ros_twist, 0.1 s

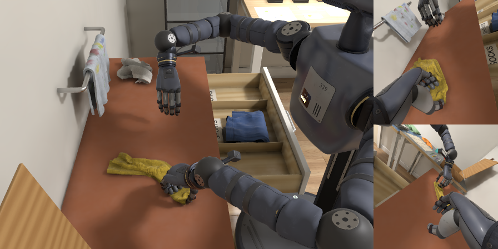R 467 -235 843, 2 14 -99, 13 98 14, 36, tips 15 21 124, 21 72 125, 4 72 125, -12 73 121, -28 75 109. L 510 58 766, 3 -6 -100, -41 91 -7, 34, tips 15 -20 124, 21 -70 125, 4 -69 125, -13 -69 122, -27 -73 110. Base. Camera 671 697 1550, -20 -75 -63, -97 25 0

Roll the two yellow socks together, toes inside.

right_twist: {linear: {x: 0.000, y: 0.000, z: 0.000}, angular: {x: 0.00, y: 0.00, z: 0.00}}
right_gripper: {position: 0.036}
right_thumb: {thumb_x: 0.000, thumb_y: 0.000, thumb_z: 0.000}
right_index: {index_x: 0.000, index_y: 0.000, index_z: 0.000}
right_middle: {middle_x: 0.000, middle_y: 0.000, middle_z: 0.000}
right_ring: {ring_x: 0.000, ring_y: 0.000, ring_z: 0.000}
right_little: {little_x: 0.000, little_y: 0.000, little_z: 0.000}
left_twist: {linear: {x: 0.004, y: -0.013, z: 0.005}, angular: {x: 0.00, y: 0.00, z: 0.00}}
left_gripper: {position: 0.026}
left_thumb: {thumb_x: -0.009, thumb_y: -0.010, thumb_z: 0.001}
left_index: {index_x: 0.000, index_y: 0.016, index_z: 0.000}
left_middle: {middle_x: 0.000, middle_y: 0.020, middle_z: 0.000}
left_ring: {ring_x: 0.000, ring_y: 0.023, ring_z: 0.000}
left_little: {little_x: 0.003, little_y: 0.015, little_z: 0.000}
cmd_vel: {linear: {x: 0.000, y: 0.000}, angular: {z: 0.00}}
